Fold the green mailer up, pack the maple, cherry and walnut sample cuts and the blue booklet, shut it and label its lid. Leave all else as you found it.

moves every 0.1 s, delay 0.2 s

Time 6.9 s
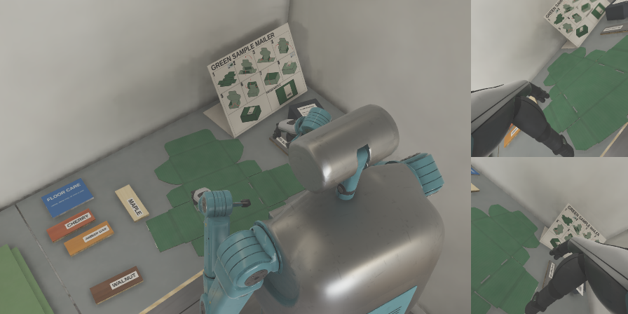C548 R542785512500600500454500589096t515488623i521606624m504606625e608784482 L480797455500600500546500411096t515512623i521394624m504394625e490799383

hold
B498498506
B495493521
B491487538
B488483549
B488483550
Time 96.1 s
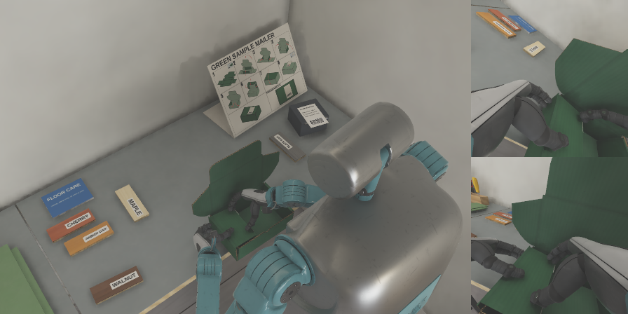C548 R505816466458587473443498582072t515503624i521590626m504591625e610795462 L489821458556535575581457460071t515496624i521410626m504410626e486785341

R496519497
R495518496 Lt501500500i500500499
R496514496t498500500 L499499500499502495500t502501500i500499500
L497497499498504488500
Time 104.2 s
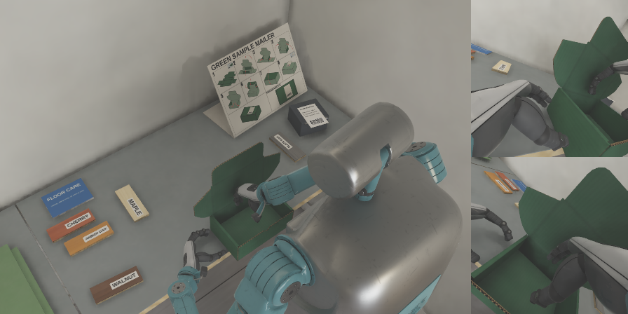C548 R513810470500600499437501577072t515504624i521590626m504591626e590774491 L485827450573534559561505421072t515497625i521410625m504410626e488786341

R536501529500501500500e544491517
R531504525500501500500
R524510519
R514514510e520503497
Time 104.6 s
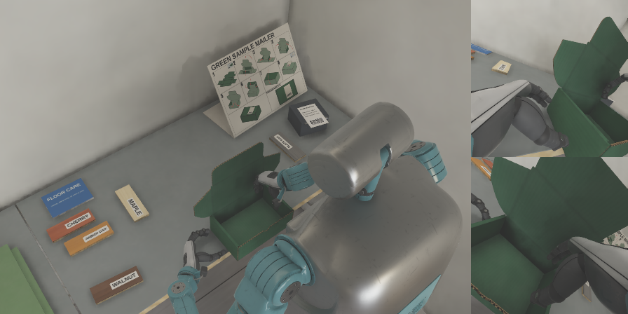C548 R529810482500600499438501578072t515504624i521590626m504591626e608771499 L485827450573534559561505421072t515497625i521410625m504410626e488786341

R505515504
R500515501
R500514500
R502515499m500502500
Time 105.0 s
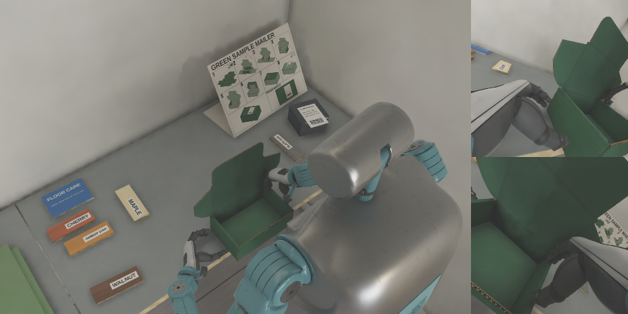C548 R536814487500600499439501579071t515504624i521590626m504590626e618771499 L485827450573534559561505421072t515497625i521410625m504410626e488786341

hold
R502506499m500503501
R502493499m500503502
R497487496498501503500t501501500m500503502
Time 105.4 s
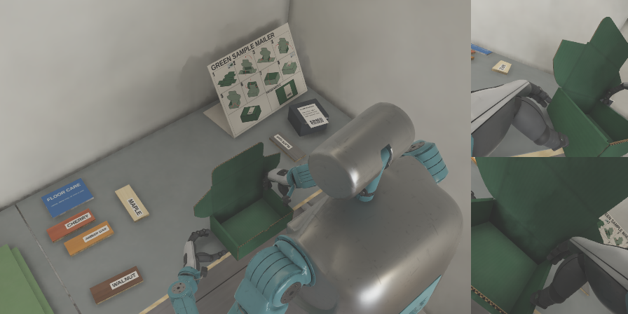C548 R535815487499600500439500579072t514502624i521590626m504589624e618772498 L485827450573534559561505421072t515497625i521410625m504410626e488786341

R490487494496501508500m500500501
R485495489493501512500t501500500m500499500
R482501488492502515500t500499500
R481506487492502516500e507509491
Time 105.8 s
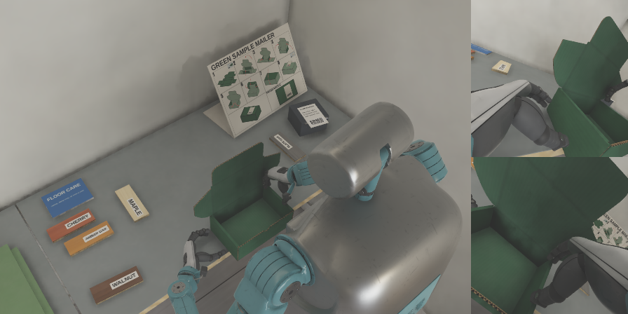C548 R534811486495600497439500580072t515504624i521590626m504592626e617772499 L485827450573534559561505421072t515497625i521410625m504410626e488786341

R481508486492502516500e507509490
R482515487492501514500
R484524488494501510500
R487534490497501506500
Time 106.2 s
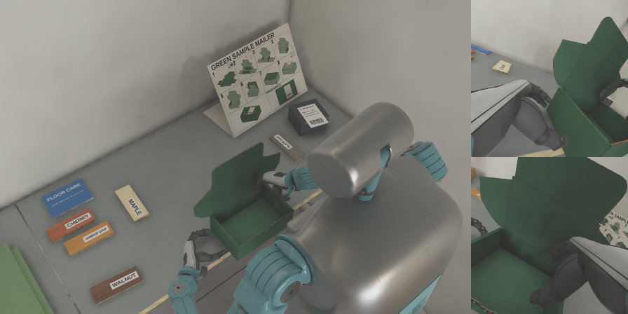C548 R525813480474595486442496581072t515503624i521590626m504591626e620775495 L485827450573534559561505421072t515497625i521410625m504410626e488786341

R489542492499500503500
R493533495
R498515498
hold
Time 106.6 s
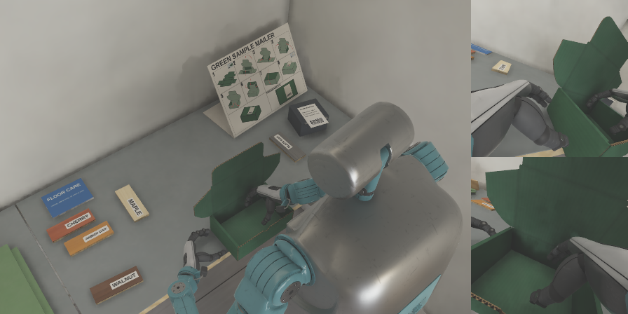C548 R518826476464591481443495582072t515503624i521590626m504591626e620782488 L485827450573534559561505421072t515497625i521410625m504410626e488786341

hold
R500500500
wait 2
L500500499
hold
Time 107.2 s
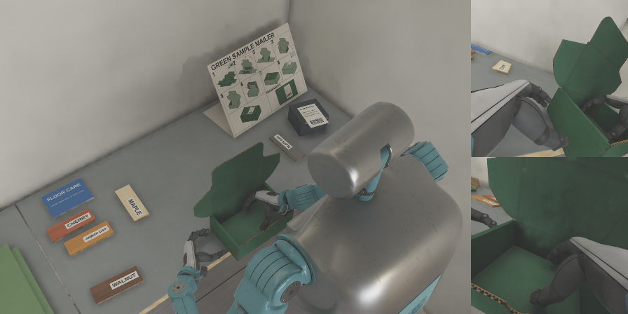C548 R518830475464591481443495582072t515503624i521590626m504591626e620783486 L485827450573534559561505421072t515497625i521410625m504410626e488786341

hold
R501508501500501500500e500500501 L492484493501502497500
R501515501 L483468486503504495500
R501519501500501500500 L478460483504505494500
R501517500 L479461486504505493500
R502513500 L477467495502505494500
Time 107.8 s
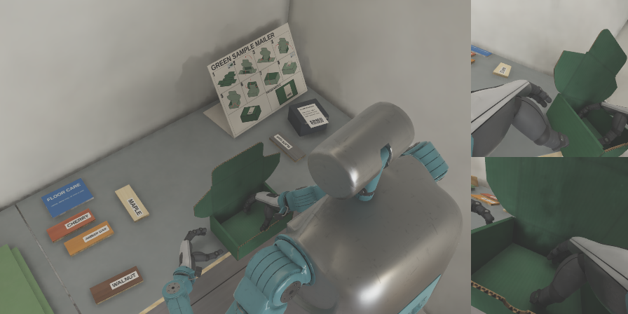C548 R518833476464591481444495583072t515503624i521590626m504591626e619783486 L481821447576531557559505419072t515497625i521410625m504410626e485783338

Rt499501500 L473476507501504495500
Rm499500500 L474487518500504496500
Rt498501500m498500500 L481494525499503497500
L495498523e489500520
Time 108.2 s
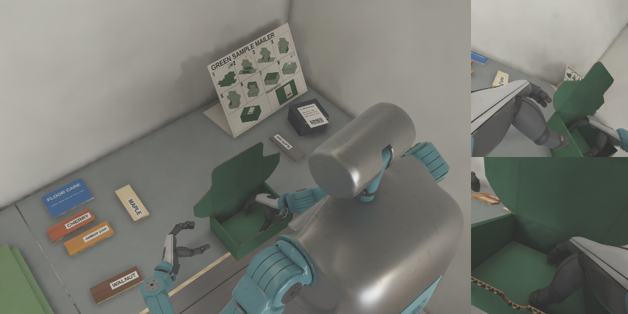C548 R518834476463591481444494583072t517503624i521590626m505591625e620784485 L472806444582522553554503416072t515497625i521410625m504410626e477778338

Rt497501500 L510500517499500500500
Rt497502501 L519500512
Rm498499500 L522500509
Rt497502501 L521501499
